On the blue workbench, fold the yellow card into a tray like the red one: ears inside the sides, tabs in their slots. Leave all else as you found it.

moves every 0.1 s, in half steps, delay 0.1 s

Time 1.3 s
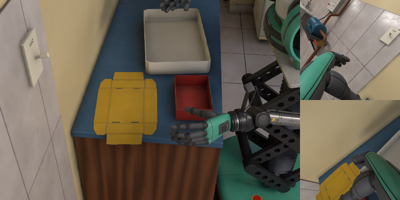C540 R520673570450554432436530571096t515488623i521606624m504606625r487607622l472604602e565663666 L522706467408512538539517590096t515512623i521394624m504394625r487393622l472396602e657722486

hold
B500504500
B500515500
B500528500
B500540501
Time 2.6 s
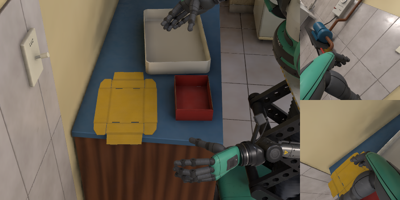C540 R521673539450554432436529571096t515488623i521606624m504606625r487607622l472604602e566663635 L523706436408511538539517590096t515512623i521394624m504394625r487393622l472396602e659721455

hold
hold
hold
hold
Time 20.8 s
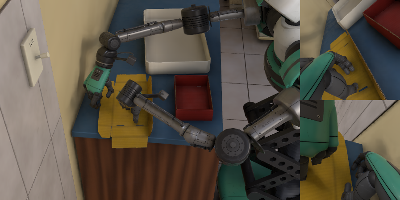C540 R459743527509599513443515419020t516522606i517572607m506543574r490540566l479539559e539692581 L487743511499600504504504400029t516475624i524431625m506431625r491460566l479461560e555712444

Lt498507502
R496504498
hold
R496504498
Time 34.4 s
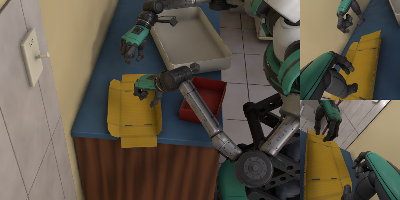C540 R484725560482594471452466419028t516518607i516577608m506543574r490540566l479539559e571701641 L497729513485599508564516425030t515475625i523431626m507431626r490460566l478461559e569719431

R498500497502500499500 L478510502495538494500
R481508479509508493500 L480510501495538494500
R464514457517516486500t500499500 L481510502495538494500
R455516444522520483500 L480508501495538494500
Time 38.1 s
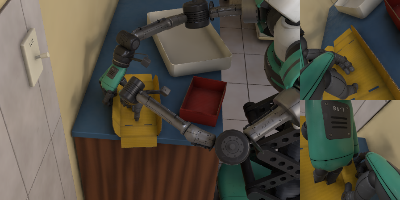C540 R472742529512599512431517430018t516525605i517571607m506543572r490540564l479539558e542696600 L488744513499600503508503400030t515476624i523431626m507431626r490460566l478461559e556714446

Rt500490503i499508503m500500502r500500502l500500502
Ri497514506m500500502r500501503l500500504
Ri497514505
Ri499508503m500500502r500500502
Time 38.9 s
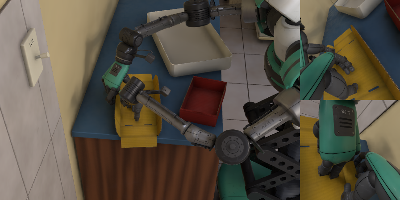C540 R474741530510599511434515427025t517521606i516579610m506543574r491540566l479539560e543696602 L488744513499600503508503400030t515476624i523431626m507431626r490460566l478461559e556715446

Ri501495499
Ri501495499
Ri501495498
hold
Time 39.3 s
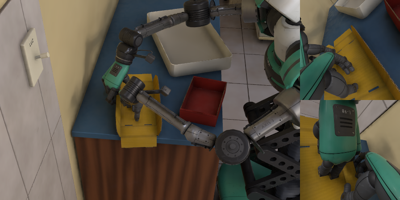C540 R474741530510599511434515427024t517521606i516576609m506543574r491540566l479539560e543696602 L488743513499600503508503400030t515475625i523431626m507431626r490460566l478461559e556714446

Ri501496498 Lt501501500
hold
Ri501496499
Ri500497499
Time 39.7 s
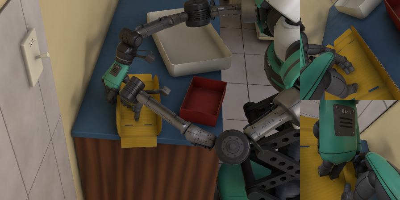C540 R474741530510599511434515427022t517521606i517573607m506543574r491540566l479539560e543696602 L488743513499600503508503400030t515476625i523431626m507431626r490460566l478461559e556714446

R503502508498498501500t500501500i500498500
R512500521497496502500t500504499i500497499m500500499r500500498l500500498
R520500532495494504500t500506498i501495498m500500497r500500497l500500497
R523504535494492505500i501494498
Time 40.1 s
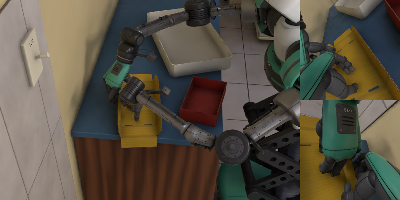C540 R475740531509599511434514426021t517522606i517572607m506543574r491540566l479539559e544697605 L488744513499600503508503400030t515475624i523431626m507431626r490460566l478461559e556714446

R524510534492490503500t500498501i500499501m500500502r499500502l500500501
R524516530494488502500r500500502
R523522523497488502500i500501501r500500502
R521528511498492501500e517508528
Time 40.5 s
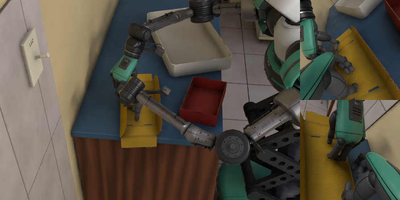C540 R481741538505600506439508421019t517524606i517572608m506543574r490540565l479539559e549700616 L488744513499600503508503400030t515476624i523431626m507431626r490460566l478461559e556715446

R514524504497496500500
R508518501 Lt500501501
R506516501502498496500i501496501
R504516499i501495501
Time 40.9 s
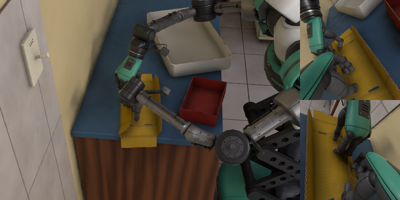C540 R483743540502600504442505419022t517523606i516575607m506543574r490540566l479539559e551701620 L488744514499600503508503400030t515476624i523431626m507431626r490460566l478461559e555715446

R499502498i501494501
R489478499505502496500i501493500
R483454501502504499500t500502500i501496499m500500499 Lt500501500
R485440507496504501500t499499500m500501500
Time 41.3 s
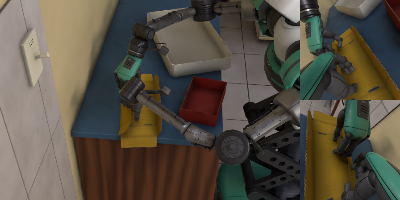C540 R483742540504600505441507419021t517522607i517572608m506543574r490540566l479539559e550700619 L488744514499600503508503400030t515476624i523431626m507431626r490460566l478461559e555715446

R497448522488500507500t499497500i499503500 L503510498
R513464546478494515500 L507468499504498499500e502490486
R526476561474488518500t500497500i500503500 L511442501506490501500
R531476568472488520500i500502500 L518438501505478503500
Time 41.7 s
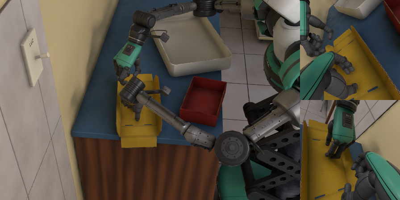C540 R482731544499600497441496419023t516521607i517573608m506544574r490540566l479539559e554698625 L489742513500600503508503400031t515476624i523431626m507431626r490460566l478461559e556714445

R532478566471488518500t500497500i500503500m500499500 L522462498507470505500
R530482563469486519500t500498500 L520480497508464507500t500499500
R521488549476490514500e562498546 L520490497507462505500
R510496525 L522492498507462505500
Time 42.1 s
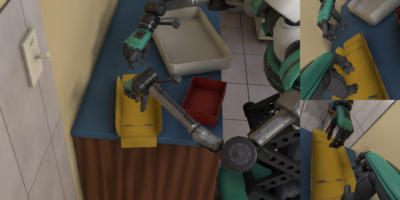C540 R488726557485596475452471417027t516518607i516576608m506543575r490540566l479539559e570700641 L492732513495600507528508404031t515477624i523431626m507431626r490460566l478461559e560714438

L523492500505462506500i500499500m500499500
L522492498505462506500t500501500
L522490498505462506500
L521490501508462507500
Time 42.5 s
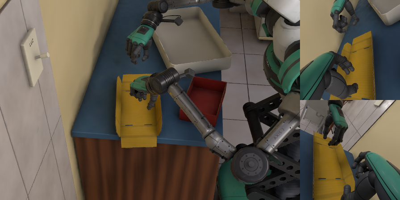C540 R489725560483594470454465418028t516517607i516576608m506543574r490540566l479539559e574700644 L496730513488599508553513416031t515476624i523430626m507430626r490460566l478461559e566717432

L521490501508462507500
L523490500505462506500
L521492501505462506500
L520496502505462506500
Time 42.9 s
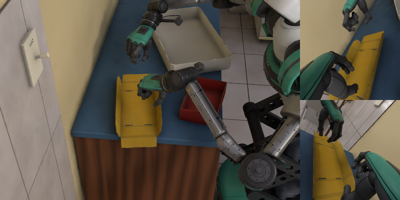C540 R489725560484594470454466418028t516517607i516576608m506543574r490540566l479539559e574700644 L501728513480598509573520435032t515477624i523430626m507430626r490460566l478461559e571719429

L521498504505462506500
L521502504507462505500
L519506505507462505500
L518506506505462506500
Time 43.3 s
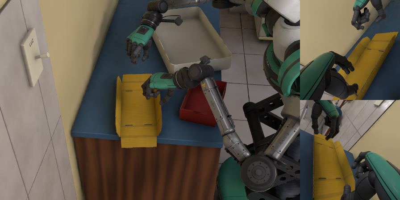C540 R489725560484594470454466418028t516517607i516576608m506543574r490540566l479539559e574700644 L505727514473596507587527458032t515477624i523430626m507430626r490460566l478461559e573724431

L518506506503462508500
L518506506505462506500
L518508506505462506500
L519506508505462506500e488516540
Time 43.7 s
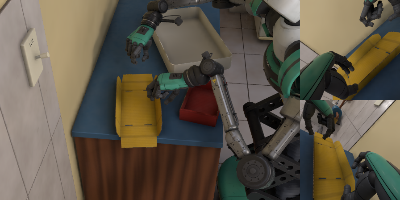C540 R489725560484594470454466418028t516517607i516576608m506543574r490540566l479539559e574700644 L508728515467595503593533485032t515477624i523430626m507430626r490460566l478461559e573729438

L515504506504472505500
L507502502501486502500
hold
hold
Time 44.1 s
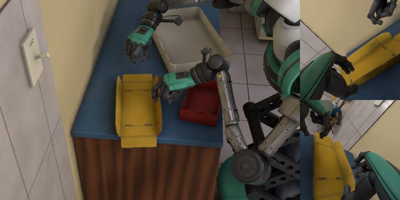C540 R489725560484594470454466418028t516517607i516576608m506543574r490540566l479539559e574700644 L511729516464593499593536505032t515477624i523430626m507430626r490460566l478461559e571732444

hold
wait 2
R504498502
hold
R503498500
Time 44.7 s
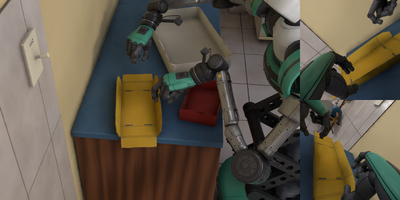C540 R490725560484594470454466418028t516517607i516576608m506543574r490540566l479539559e574700644 L511729516464593498593536505032t515477624i523430626m507430626r490460566l478461559e571732444

hold
hold
hold
Re500486503
Re498470507
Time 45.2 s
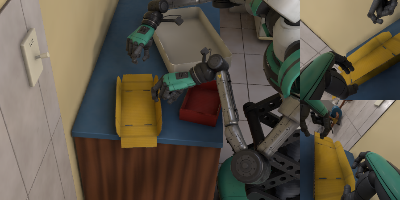C540 R490725560484594470454466418028t516517607i516576608m506543574r490540566l479539559e574699644 L511729516464593498593536505032t515477624i523430626m507430626r490460566l478461559e571732444

Re499466508
Re499468508
R502498499e501468507
Re498468504
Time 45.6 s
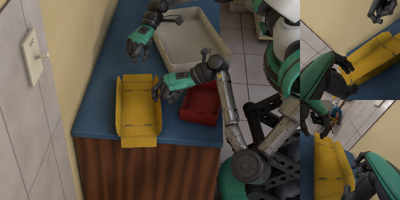C540 R490725560484594470454466418028t516517607i516576608m506543574r490540566l479539559e574693645 L511730516464593498593536505032t515477624i523430626m507430626r490460566l478461559e571732444

Re497468502
hold
hold
hold
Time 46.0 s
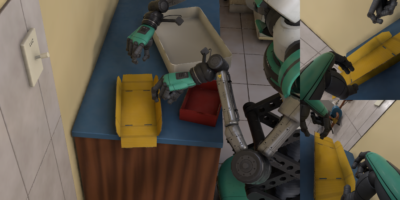C540 R490725560484594470454466418028t516517607i516576608m506543574r490540566l479539559e574687646 L511729516464593498593536505032t515477624i523430626m507430626r490460566l478461559e571732444

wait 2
Rt500499502i500502503m500500501
Rt501494510i500509512m499502515
Rt502484516i502520516m499516536
Rt498476513i504524511m500547546
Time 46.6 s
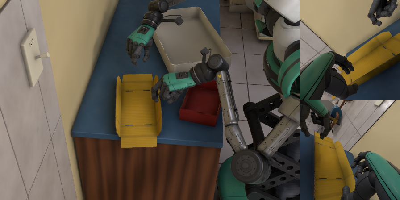C540 R490725560484594470454466418035t517513614i516584617m505543585r490540566l479539559e574687646 L511729516464593498593536505032t515477624i523430626m507430626r490460566l478461559e571732444

Rt499479506i506517504m501558532
Rt500488501i503505501m501538513
Rt499495500i503502500m501521501
Rt499498500i502501500
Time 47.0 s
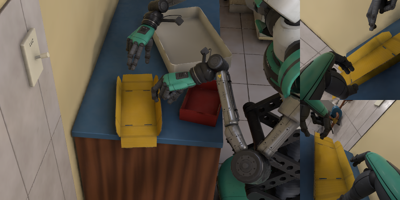C540 R490725560484594470454466418096t517489624i521605625m506599626r490540566l479539559e574687646 L511729516464593498593536505032t515477624i523430626m507430626r490460566l478461559e571732444

Rm500506499
L500500500t500498500i500502500m500502500
L497512500t500495499i500504499m500503499
L493524498500502500500t500498500m500502500
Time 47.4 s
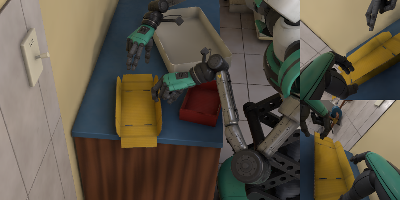C540 R490725560484594470454466418096t516488623i523606624m506606625r490540566l479539559e574687646 L511730516464593498593536505030t515476624i523431626m507431626r490460566l478461559e571732444

L492526496t500498500m500501500
L493522498t501493499i500504500m499504499r500500498l501500499
L493518501t500497500i500503500m500504500r500499500l501500500
L493516501t500498500i500501500m500502500r500499500
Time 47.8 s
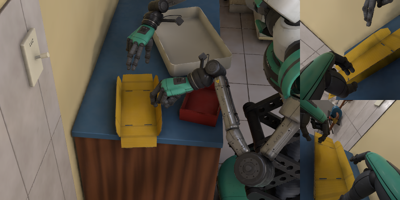C540 R490725560484594470454466418096t516488623i523606624m506607625r490540566l479539559e574687646 L509735515464593499593536504020t516470624i523436625m506434625r490460565l479461559e573732442

L494510499t500493498i500503499m500504499r500500499l500500499
L499506498t500498500i500503500m500504500r500500501l500500501
Lt500498501m500504501r500500501l500500501
L500502500i500502501m500503501r500500501l500500501
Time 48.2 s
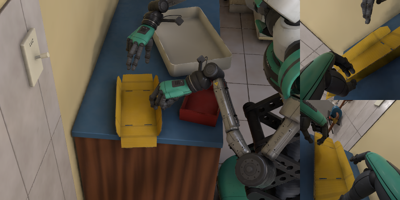C540 R490725560484594470454466418096t516488623i523606624m506607625r490540566l479539559e574687646 L508737515464593499593536504013t515467623i523439625m506439625r490460566l479461559e574733442

Lt500498501i500503501m500505500
R500500500498498501500t500502501i500498501m500497500 Lt500496500i500504500m500506500
R512496499492494503500 L500500500t500495500i500506500m500506500
R524492499485492507500t500504501 L498502501499500498500t500495500i500506500m500506500
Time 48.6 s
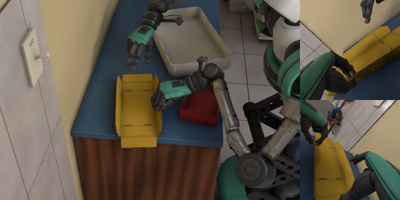C540 R490725560483593469455465418096t515489623i523605625m506605625r490540566l479539559e574688646 L508737515464593499593536504006t515464625i523442626m506445626r490460566l479461560e574733442

R533492500483490508500i500499501m500498501 L493500501500500487500t500495500i500506500
R532492498482488509500t500508502i500496501m500495501r500500499l500500499 L487496500500500474500t500497499i500502499m500502499
R530492496481488508500t499503500i500497500m500496500r499500500l500500501 L484496500501500466500t501489496i499504498m499505497r500500498l500500498
R530494496481488508500t500504501i500499501m500499500l501500500 L484496500501500466500t502481492i498507496m499508495r500500497l501500497
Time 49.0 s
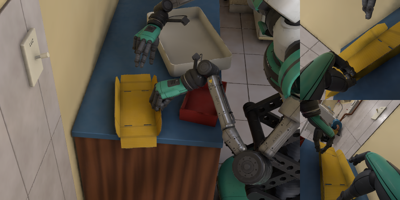C540 R496723559481588456463452420091t515495625i523601626m506601626r490540566l478539559e580690649 L507737515476597499597524504000t515462625i524447626m506448626r490460566l479461560e572733444

R532492498481488508500t500498499m500500499r500500501l500500501 L484496500501500466500t502479491i498509496m499510494r500500497
R533492497481488508500t500501500i500496500m500496500 L484496500501500466500t502479491i498510496m499511494r500500497l501499497e469482525
R533492497481488508500i500496500 L490506500500502477500r500500497
R530494496482490506500m500495500 L497518500m499510495r500500497l500500498
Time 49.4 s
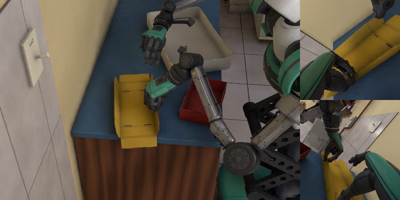C540 R503721558480579443473439425087t515495625i523597626m506598625r490540566l478539560e585692651 L504737515500600500600500504000t515460624i524448625m506449625r490460562l479460556e566730451

R528502496485490507500t500500499i501497499m500496500 L502526499r500500497l500500498
R523516494485490507500t500501499 L502534499
R509546493490494503500t500503500i500497500e507542492 L500542497r500499497l500499498
R499570488496498501500e500560484 L499546498
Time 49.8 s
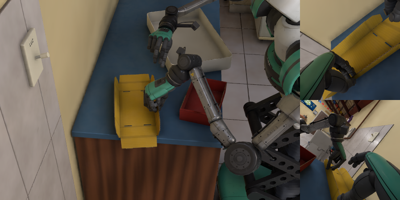C540 R509722557480571433481430431081t515498625i524593625m506593625r490540566l478539560e589694652 L504739515501600500600499503000t515462624i523450624m505451624r490460559l479460554e566730451

R495556491t500506501i500496501m500496500r500500499l501500499e500546487 L499538498
R498522497t500500499i500499500m500499500l501500500 L502530499r500499499l500499498
R498500501500500500500t500501500m500499500
Rt500509500i500496500m500496499r500501498l500500498
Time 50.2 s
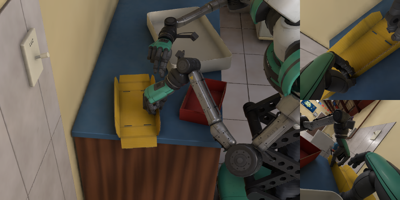C540 R509731556480570432481429432075t515501625i524591626m506591625r490540566l479539559e589703650 L504742515500600500600500504000t515462624i523450624m505451623r490458557l478459551e567731450

Rt499500500i500501500m500501500r500500501l500499500 Lr499499499
R490504497500498500500t500498500r500500501l500500501
R475516494500494500500t500495499l500500501
R459524487500492497500e464544467
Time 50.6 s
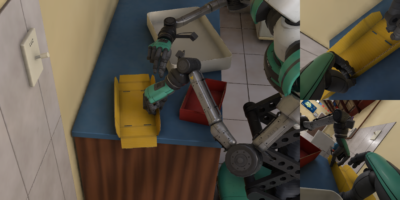C540 R508732556481570431482429432075t515502625i524592626m506592625r490540566l479539560e589703649 L504742515500600500600500504000t515462624i523450624m505451624r490458556l478458551e567731450

R448516480500498497500e463550460
R446506474502506499500e464538464
R445496472500510500500e465520472
R448494467500512500500
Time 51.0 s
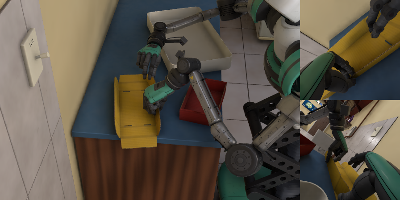C540 R498735551482571432481429432077t515500624i524592626m506592625r490540566l479539560e581712642 L504742515500600500600500504000t515462624i523450624m505451623r490458556l478458551e567731450

R461494454500514500500
R479496445501516502500
R504500441501516502500t499501501
R522502447500514500500t499502501
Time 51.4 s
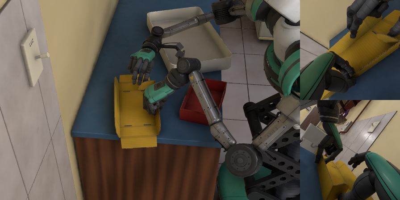C540 R491734541475571434475430434077t515500624i524592626m506592625r490540566l479539560e575714637 L504742515500600500600500504000t515462624i523450624m505451623r490458556l478458551e567731450

R530504461498510501500
R528504478
R517506489500502500500t501501500
R498502504499498498500
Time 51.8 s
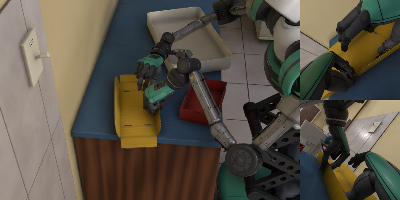C540 R497734534471571435471429435075t513502625i524592626m506592625r490540566l479539560e576714638 L504742515500600500600500504000t515462624i523450624m505451623r490458556l478458551e567731450

R470498529499492498500t503500500e491500495
R447496552500492500500t502501500i500498500m500498500e485500491
R440498566500500500500t501502500i500499500e492498493
R442504569500510500500t500509500i500496500m500495499r500500497l500500498
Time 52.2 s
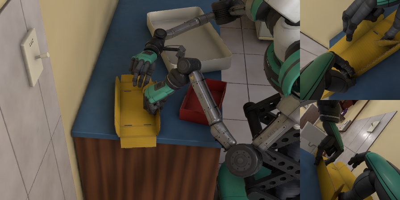C540 R490734542474571434474429434073t515503625i524591626m506591625r490540566l479539560e575714637 L504742515500600500600500504000t515462624i523450624m505451623r490458556l478458551e567731450

R441506567500518500500t500501500i500498500m500497500r499500500l501500500
R434510562502522499500t500502500i500496500m500496500r500500501l500500501
R428508557502522499500i500500499m500499500r500500501l500500501
R424506545500518500500t500507500i500498500m500496500r500500499l500500499
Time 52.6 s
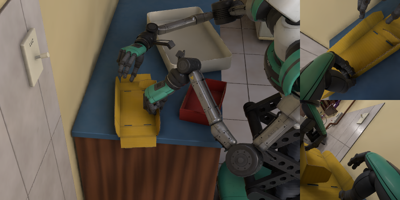C540 R477735555466571438465429438065t515507625i524588626m506587625r490540566l479539560e575714637 L504742515500600500600500504000t515462624i523450624m505451623r490458556l478458551e567731450

R419506523500512500500t500500499i500498500m500499500r500501500l501500500e456502466
R425506495t500504500i500495500m500497500r500501500e448498457
R454504468t500497500i500499500m500501500r500500501l500500501
R488504453
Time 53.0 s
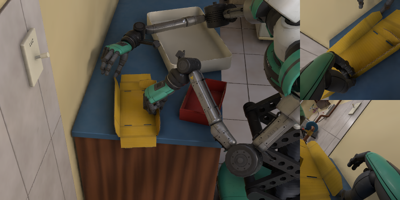C540 R462736559462571440461429441060t514509624i524584625m506584625r490541566l479539560e567715630 L504742515501600500600499504000t515462624i523450624m505451623r490458556l478458551e567731450

R521502455500496500500
R541502462500492500500t506502500 L503522500500500497500
R550498470500486500500t508504500 L503522500
R552492472499482498500t509505500
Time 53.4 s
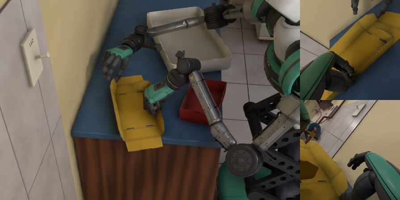C540 R466735552463571440464430439066t510505624i524585625m506585625r490540566l478539560e566715629 L504742515501600500600499504000t516462624i524449624m505452623r490458556l478458551e567731450

R547494463499482498500
R536498456499482498500t504503501e499500498
R523504449499482498500t502502501e485502484
R506506447499484498500t500501501e475506471
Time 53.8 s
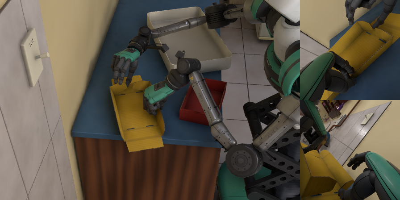C540 R476734543472571435472430435061t519510624i524585625m506585625r490540566l478539560e567715630 L504742515500600500600500504000t516462624i524449624m505452623r490458556l478458551e567731450

R491514446500486500500t498499500e467508455
R478514453500488500500t497499500e463506447
R473512465500492500500t497499499e468502454
R475512481500496500500t498499499e477502467
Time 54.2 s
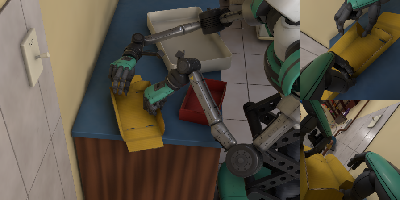C540 R474736533479571433478429433061t517509625i524585625m506585625r490540566l478539560e561716622 L504742515500600500600500504000t516462624i524449624m505452623r490458556l478458551e567731450

R484508492t498499500
R499500506500502500500t498499500
R522490528500508500500
R535484554500510500500i500499500
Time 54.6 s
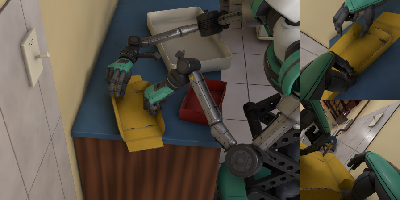C540 R472737532479571433478430432063t515508624i524585625m506585625r490540566l478539560e558717618 L504742515500600501600499504000t516462624i524449624m505452623r490458556l478458551e567731450

R529486569498508501500t500501500m500499500
R517492573497500500500t501504500i500497500m500497500e533490542
R514502576499484498500t501506500i500498500r500500499l500500499
R518504578497474500500t501501500i500499500m500499500r500500499
